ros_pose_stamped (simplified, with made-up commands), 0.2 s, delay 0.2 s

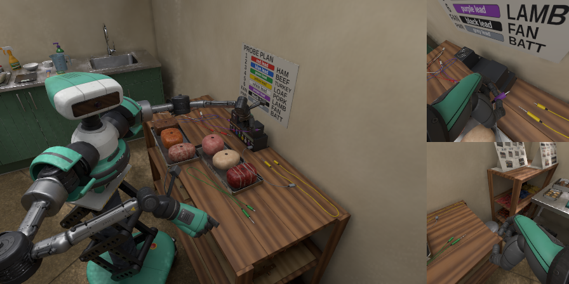R 537 -213 239, 18 56 -81, 94 -35 -3, 11, tips 18 28 106, 18 66 107, 6 44 74, -10 40 66, -21 39 60. L 641 447 167, 36 -13 -92, 12 -97 19, 1, tips 20 -35 106, 18 -56 108, 7 -46 62, -10 -43 55, -22 -42 50. Base. Camera 673 -717 905, -18 80 -57, 98 21 0
right_pose: {position: {x: 0.5375, y: -0.2134, z: 0.2394}, orientation: {x: -0.784, y: -0.539, z: -0.246, w: 0.188}}
right_gripper: {position: 0.0114}
right_thumb: {thumb_x: 0.0179, thumb_y: 0.0282, thumb_z: 0.1062}
right_index: {index_x: 0.0177, index_y: 0.0658, index_z: 0.1074}
right_middle: {middle_x: 0.0063, middle_y: 0.0435, middle_z: 0.0743}
right_ring: {ring_x: -0.0097, ring_y: 0.0405, ring_z: 0.0658}
right_little: {little_x: -0.0211, little_y: 0.0393, little_z: 0.0599}
left_pose: {position: {x: 0.6412, y: 0.4472, z: 0.1667}, orientation: {x: 0.977, y: 0.077, z: 0.179, w: 0.082}}
left_gripper: {position: 0.0010}
left_thumb: {thumb_x: 0.0195, thumb_y: -0.0349, thumb_z: 0.1058}
left_index: {index_x: 0.0185, index_y: -0.0560, index_z: 0.1079}
left_middle: {middle_x: 0.0066, middle_y: -0.0457, middle_z: 0.0618}
left_ring: {ring_x: -0.0101, ring_y: -0.0433, ring_z: 0.0552}
left_little: {little_x: -0.0221, little_y: -0.0419, little_z: 0.0505}
base: {forward: 0.0000, left: 0.0000, turn_left: 0.000}

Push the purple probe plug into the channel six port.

right_pose: {position: {x: 0.5374, y: -0.2133, z: 0.2395}, orientation: {x: -0.783, y: -0.539, z: -0.246, w: 0.189}}
right_index: {index_x: 0.0176, index_y: 0.0659, index_z: 0.1075}
right_middle: {middle_x: 0.0063, middle_y: 0.0435, middle_z: 0.0745}
right_ring: {ring_x: -0.0098, ring_y: 0.0408, ring_z: 0.0659}
right_little: {little_x: -0.0207, little_y: 0.0393, little_z: 0.0599}
left_pose: {position: {x: 0.6807, y: 0.4115, z: 0.1186}, orientation: {x: 0.984, y: -0.069, z: 0.156, w: 0.049}}
left_gripper: {position: 0.0006}
left_thumb: {thumb_x: 0.0210, thumb_y: -0.0504, thumb_z: 0.0968}
left_index: {index_x: 0.0220, index_y: -0.0415, index_z: 0.0985}
left_middle: {middle_x: 0.0066, middle_y: -0.0453, middle_z: 0.0624}
left_ring: {ring_x: -0.0105, ring_y: -0.0433, ring_z: 0.0551}
left_little: {little_x: -0.0217, little_y: -0.0425, little_z: 0.0499}
